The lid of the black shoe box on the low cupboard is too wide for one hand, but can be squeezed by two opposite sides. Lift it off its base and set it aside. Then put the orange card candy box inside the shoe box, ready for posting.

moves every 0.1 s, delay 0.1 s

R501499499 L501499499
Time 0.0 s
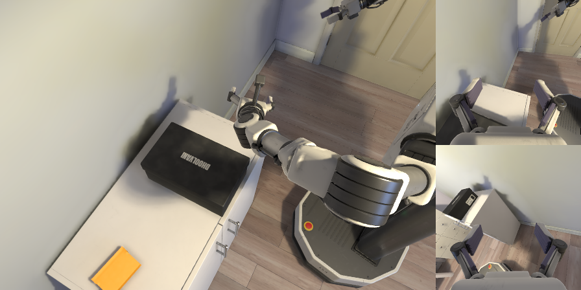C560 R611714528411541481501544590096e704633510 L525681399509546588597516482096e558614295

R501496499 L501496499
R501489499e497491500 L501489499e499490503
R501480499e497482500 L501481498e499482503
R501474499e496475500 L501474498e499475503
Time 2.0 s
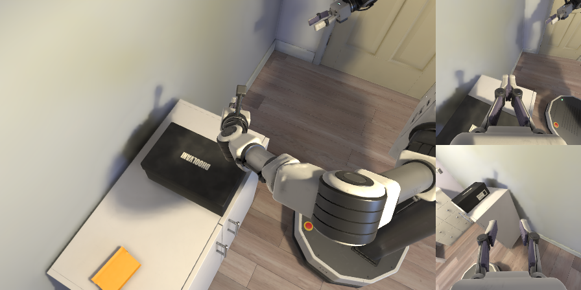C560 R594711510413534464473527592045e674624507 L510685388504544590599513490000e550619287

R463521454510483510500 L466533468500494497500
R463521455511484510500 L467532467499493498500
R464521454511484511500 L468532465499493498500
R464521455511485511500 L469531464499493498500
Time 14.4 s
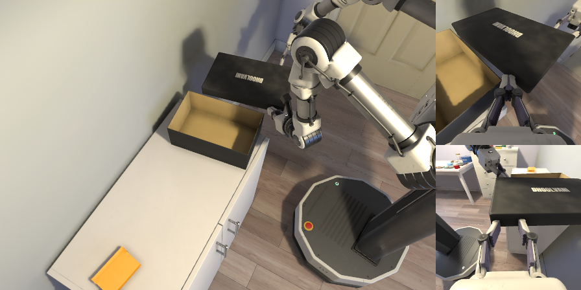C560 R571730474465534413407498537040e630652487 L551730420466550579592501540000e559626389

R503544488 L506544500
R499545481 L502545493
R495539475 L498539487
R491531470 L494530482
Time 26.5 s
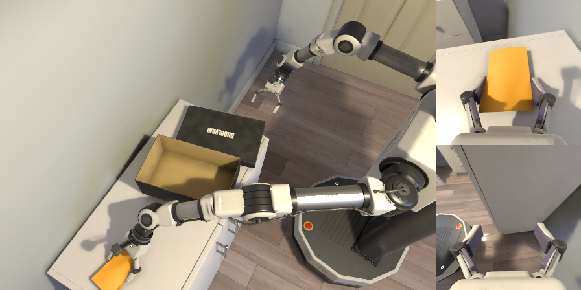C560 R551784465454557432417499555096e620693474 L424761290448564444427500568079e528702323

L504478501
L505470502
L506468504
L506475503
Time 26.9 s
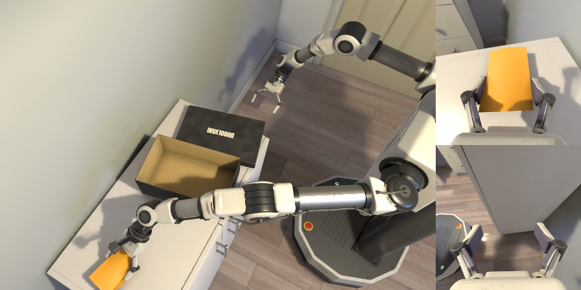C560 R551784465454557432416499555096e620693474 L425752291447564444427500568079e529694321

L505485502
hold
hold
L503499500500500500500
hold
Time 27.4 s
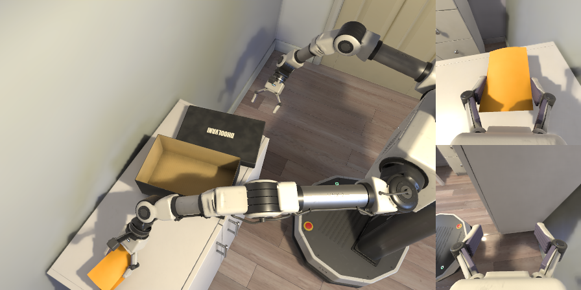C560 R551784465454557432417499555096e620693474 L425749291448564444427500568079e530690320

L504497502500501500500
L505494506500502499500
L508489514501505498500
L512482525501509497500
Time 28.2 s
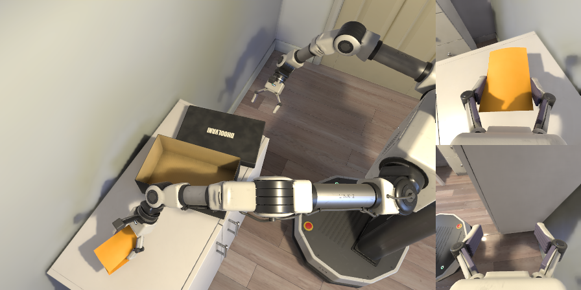C560 R551784465454557432416499555096e620693474 L432738308440568458444502583079e536670315

L530471547502518496500
L532473547502518496500
L533475547502518497500
L535477548502518498500
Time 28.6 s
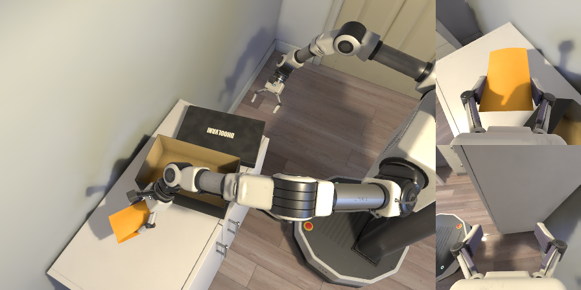C560 R551784465454557432416499555096e620693474 L443728326435571473464503593079e544656309

L536480548502518498500
L537484549502518498500
L538488549501518497500
L539492549501518497500
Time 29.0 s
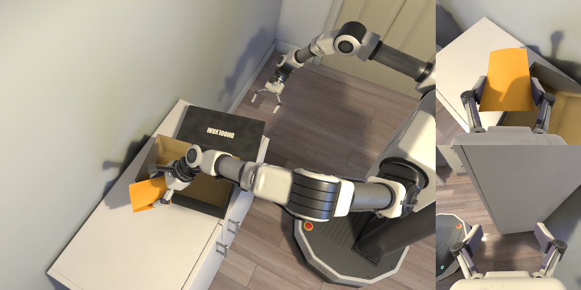C560 R551784465454557432416499555096e620693474 L455723342432573488484501599079e550649307

L538497548501518497500
L536503545501517498500
L531511539501516498500
L522522530501512498500
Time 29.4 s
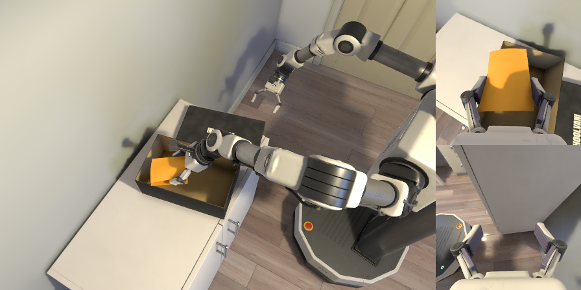C560 R551784465454557432416499555096e620693473 L470723361433574505508501600079e556641312

L511533520501508498500
L501542510501504499500
L496547504
L494549500501501500500
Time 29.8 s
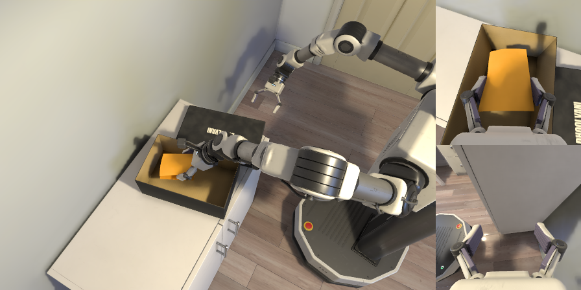C560 R551784465454557432417499555096e620693473 L471737366435575510515501599079e550645318

L493547500
L494544500
L495538500
L497530500
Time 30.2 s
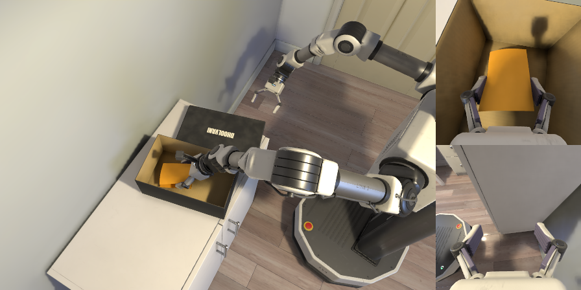C560 R551784465454557432417499555096e620693473 L468754366435575510516500599079e543655324

L499521499
L501512499
L502505500
hold
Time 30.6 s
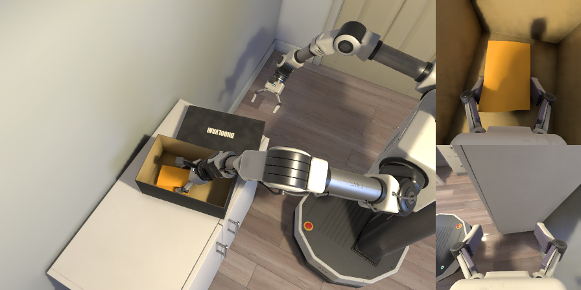C560 R551784465454557432417499555096e620693473 L468761366435575511516500599079e541658326

hold
L501500500
hold
L501500500500500500517
L501499500
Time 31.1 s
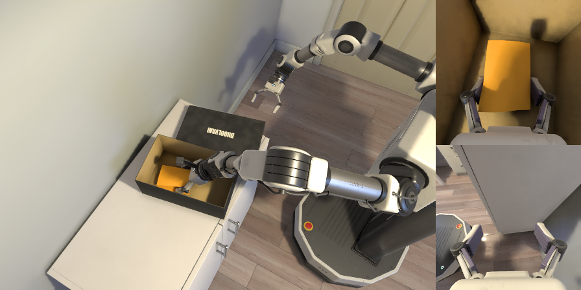C560 R551784465454557432417499555096e620693473 L468761366435575510516500599080e540659326

L501496500
L502487500
L503477500
L505464500
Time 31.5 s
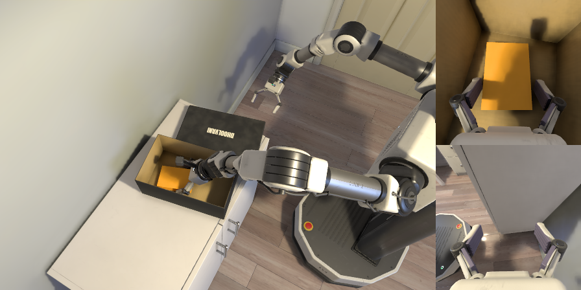C560 R551784465454557432417499555096e620693473 L468759366435575510516500599096e542656325

L508453500
L511444500
L513440500
L516439499
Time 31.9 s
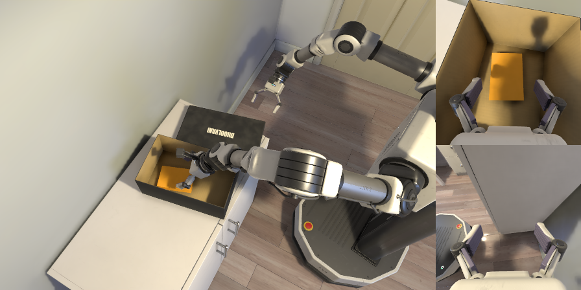C560 R551784465454557432416499555096e620693473 L470741366435575511516500599096e550646318

L520441499
L526446498
L533453496
L533465496
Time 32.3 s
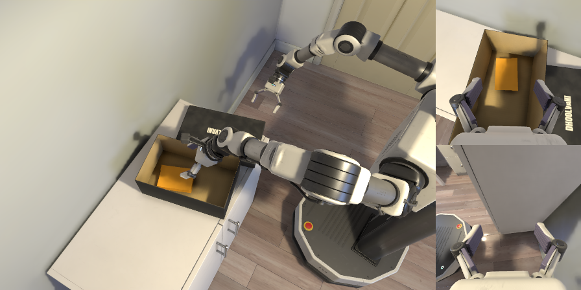C560 R551784465454557432416499555096e620693474 L478720365435575511516500599096e562636310

L527477496
L515488498
L506495499
hold
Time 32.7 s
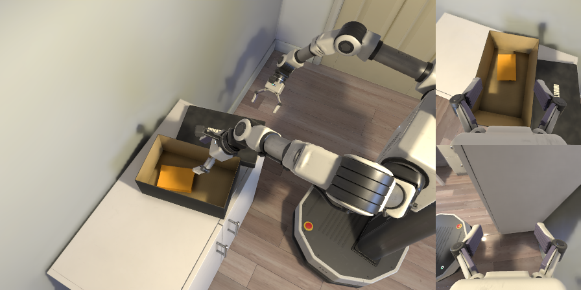C560 R551784465454557432416499555096e620693473 L487712364435575511516500599096e567632306

L502499500
hold
hold
hold
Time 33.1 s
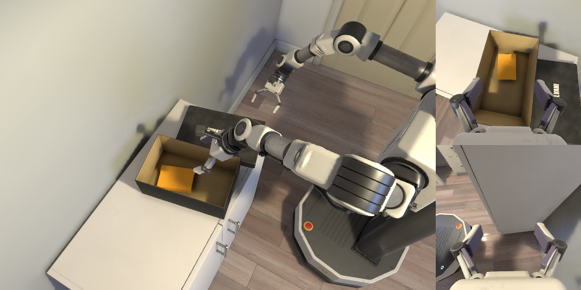C560 R551784465454557432417499555096e620693473 L487712364435575510516500599096e567632306

hold
hold
hold
hold
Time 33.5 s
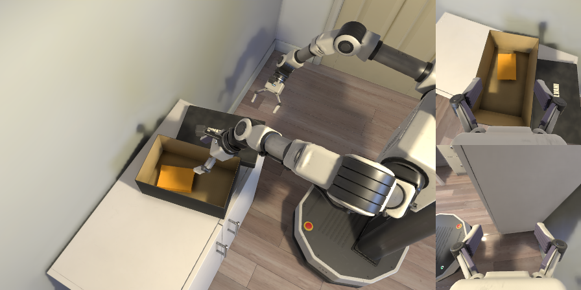C560 R551784465454557432417499555096e620693473 L487712364435575510516500599096e567632306

hold
hold
hold
hold
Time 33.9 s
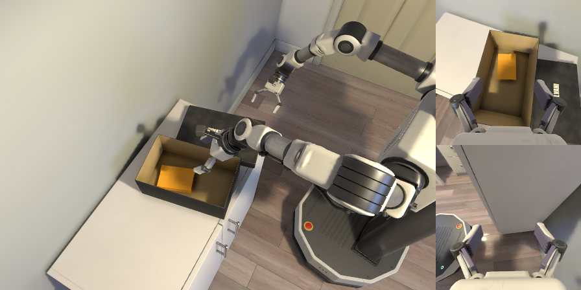C560 R551784465454557432417499555096e620693473 L487712364435575510516500599096e567632306

done
